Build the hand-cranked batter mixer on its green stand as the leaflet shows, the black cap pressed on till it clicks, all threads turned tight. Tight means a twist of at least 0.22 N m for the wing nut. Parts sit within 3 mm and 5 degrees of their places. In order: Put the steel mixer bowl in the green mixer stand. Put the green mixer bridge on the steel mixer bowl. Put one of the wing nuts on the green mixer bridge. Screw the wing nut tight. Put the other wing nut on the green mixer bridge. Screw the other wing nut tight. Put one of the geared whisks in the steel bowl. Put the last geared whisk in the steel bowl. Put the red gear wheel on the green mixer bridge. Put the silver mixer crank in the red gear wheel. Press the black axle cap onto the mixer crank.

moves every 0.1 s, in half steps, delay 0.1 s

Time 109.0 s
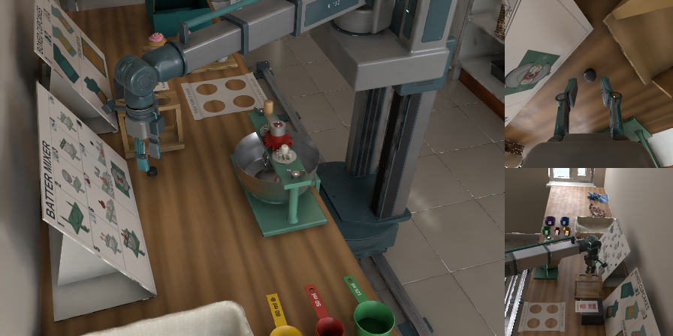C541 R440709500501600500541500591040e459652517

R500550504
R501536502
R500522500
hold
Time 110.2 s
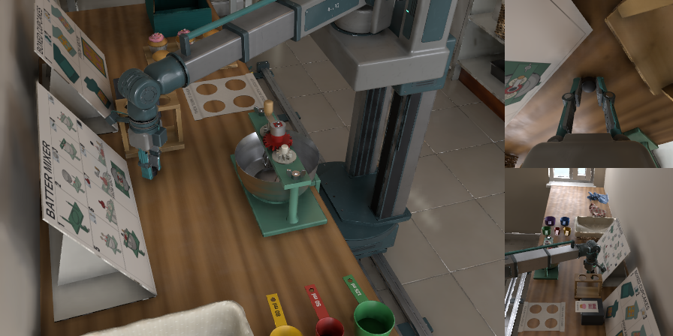C541 R441717501500600501541500591024e459659517

R503482501
R511462499
R531434495
R553414490
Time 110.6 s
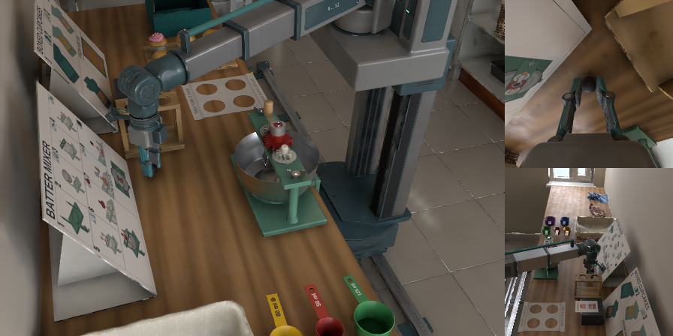C541 R441714501500600500541500591024e460657517

R577404484
R593402482
R603404481
R610408480
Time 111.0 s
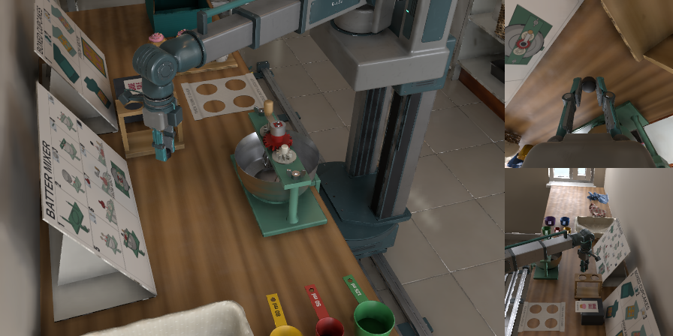C541 R453700499499600501541500591024e469645516

R613410478499500498500
R615414477
R617418476
R618420478
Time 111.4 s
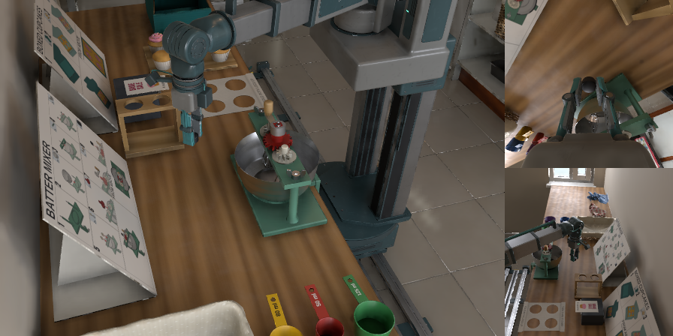C541 R470686495500600500541500591024e484633514

R621422476
R622426478
R624428477
R624432477
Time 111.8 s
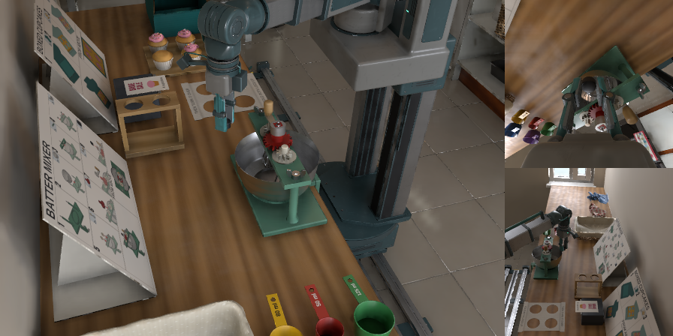C541 R491672491500600500541500591024e505621512

R626438476
R619448477
R601470480
R574490486
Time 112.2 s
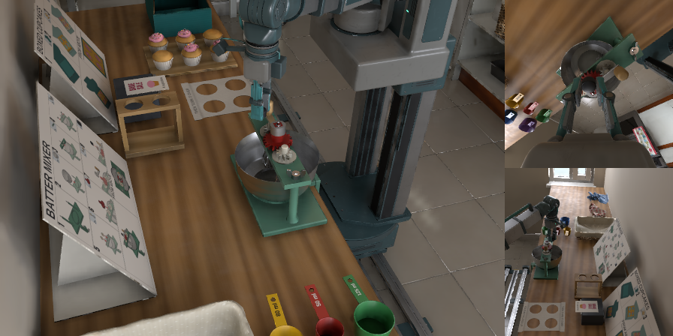C541 R508664488500600500541500591024e517615510

R545502492
hold
hold
hold
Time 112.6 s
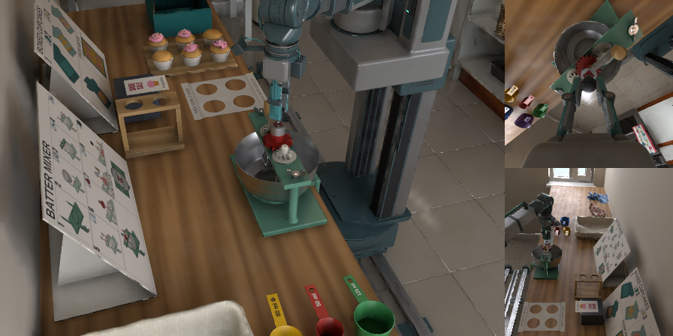C541 R515664487500600500541500591024e525614509

R500500500
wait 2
R500504500
R499508498
R499512498
R499514498
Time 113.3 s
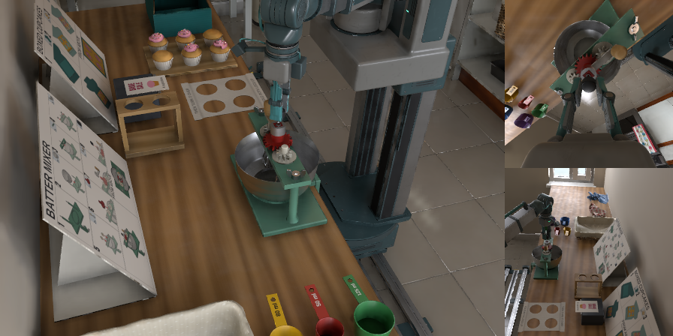C541 R515664487500600500541500591024e525614509

R500516500
R500516500
R500514500
R500514500
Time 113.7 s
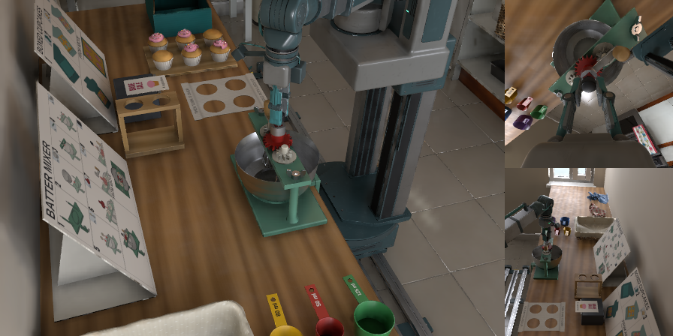C541 R515667487500600500541500591024e525616509

R500514500
R500514500
R500516500
R500516500
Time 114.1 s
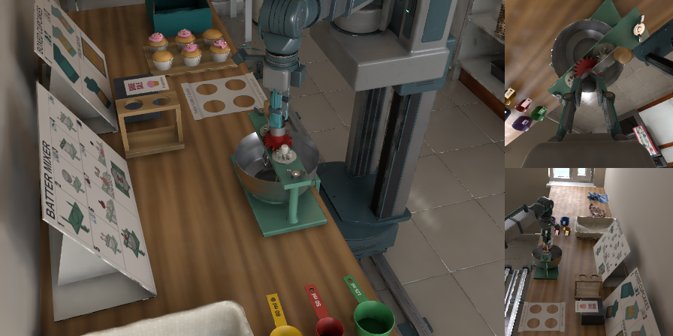C541 R515669487500600500541500591024e525618509

R500516500
R500516500
R500516500
R500500500
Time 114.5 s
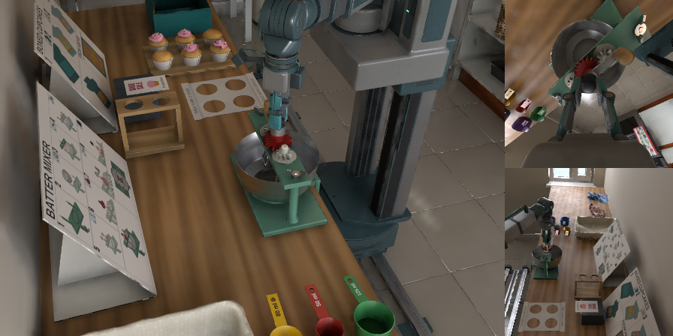C541 R515670487500600500541500591024e525619509

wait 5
R501498502
R501496502
hold
hold
R501496502500500500518
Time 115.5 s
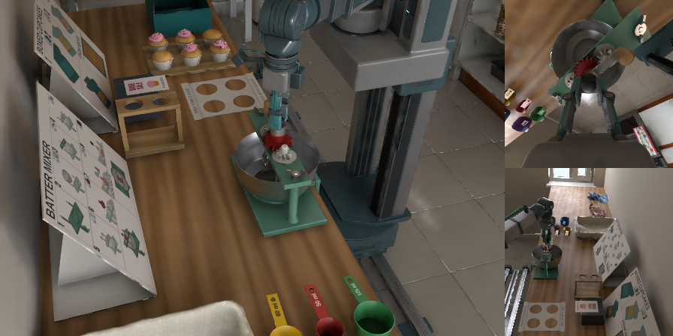C541 R515670487500600500541500591024e525619509

hold
hold
R500498500
hold
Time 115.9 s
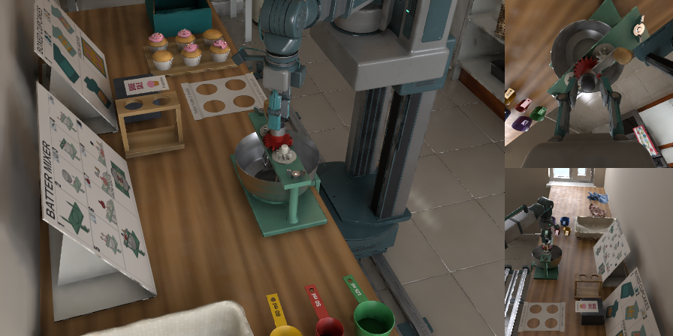C541 R515669487500600500541500591042e526618509

hold
R500492500
R500480500
R500456500
R500432500
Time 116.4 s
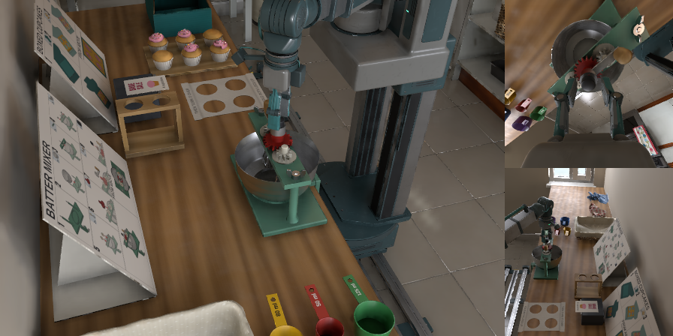C541 R515668487500600500541500591042e525616509

R500414500
R500406500
R500412500
R500428500
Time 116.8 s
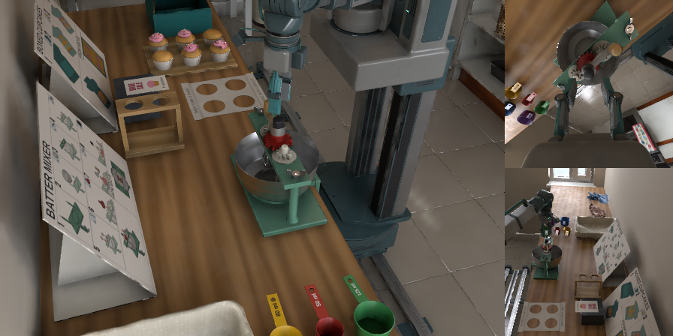C541 R515657487500600500541500591042e525608509

R500450500
R500472500
hold
hold
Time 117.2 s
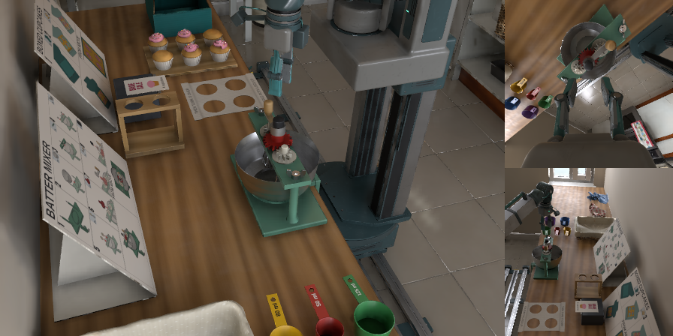C541 R515647487500600500541500591042e525599508

hold
hold
hold
hold
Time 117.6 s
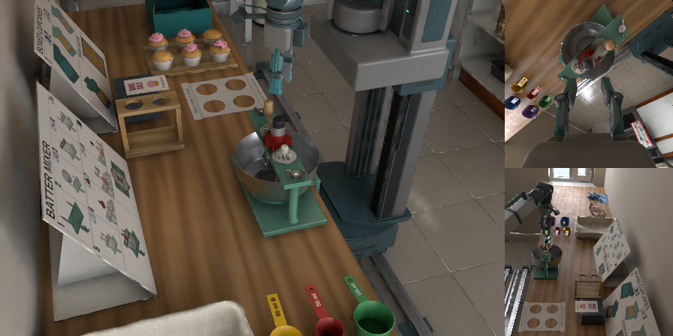C541 R515647487500600500541500591042e525599508

hold
hold
hold
hold
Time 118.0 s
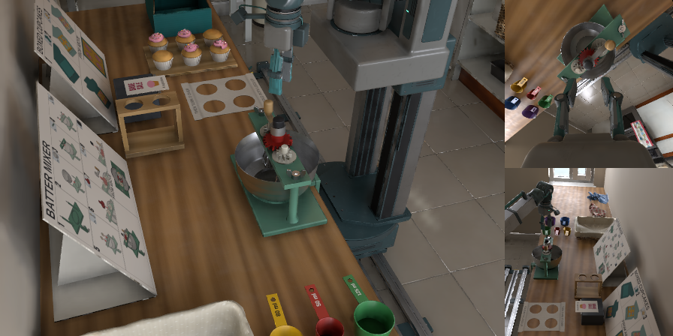C541 R515647487500600500541500591042e525599508

done
